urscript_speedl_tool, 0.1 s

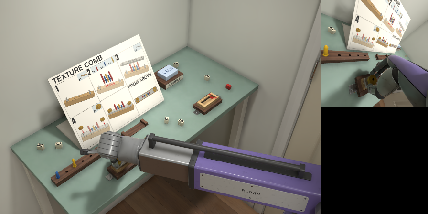R -148 969 784, 0 100 0, 6 0 100, 24, tips 14 27 122, 24 66 123, 6 66 122, -8 28 64, -17 31 55. Base. Camera 1030, 0 68 74, 100 0 0

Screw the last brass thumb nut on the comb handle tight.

speedl(in_tool([-0.005, 0.000, -0.001, -0.01, 0.02, -1.94]), a=5)
rq_move(187)
set_thumb([0.005, -0.012, 0.003])
set_index([-0.005, 0.013, 0.000])
set_middle([0.000, 0.010, 0.001])
set_ring([0.001, 0.013, 0.002])
set_little([0.000, 0.000, 0.000])
set_base([0.000, 0.000, 0.00])
